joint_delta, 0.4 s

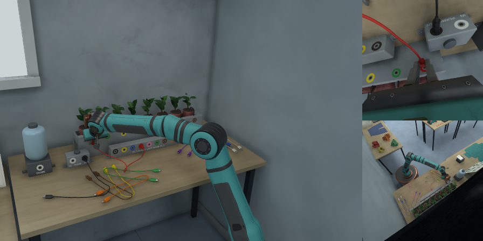R joints -22 22 79 -28 47 46, 960 276 119, 63 -11 -76, 18 98 0, 16. Camera -440 917 910, 68 -61 -40, -65 -76 5

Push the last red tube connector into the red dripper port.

R502500500501500498484
